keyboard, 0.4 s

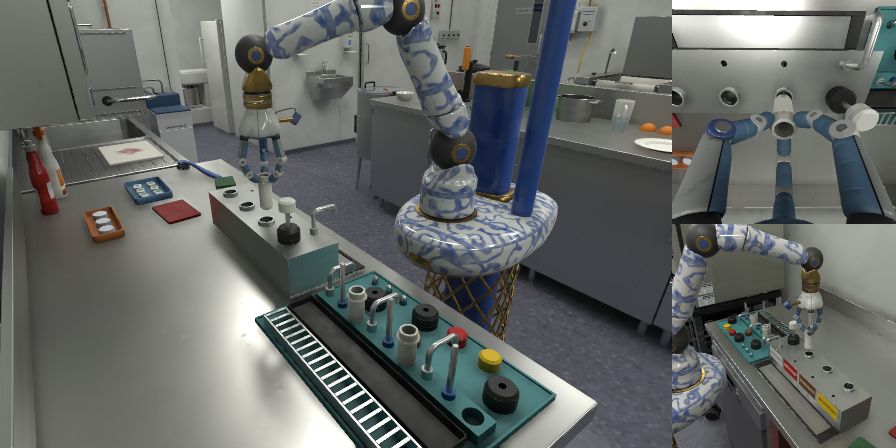R -164 309 903, 0 100 0, 9 0 -100, 25, tips 0 -20 146, 18 10 146, -18 10 146. Base. Camera 1429, 0 43 90, 100 1 0

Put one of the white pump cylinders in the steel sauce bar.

> f10 w1 x15 thumb 0 -2 1 index 3 1 2 middle -2 2 1
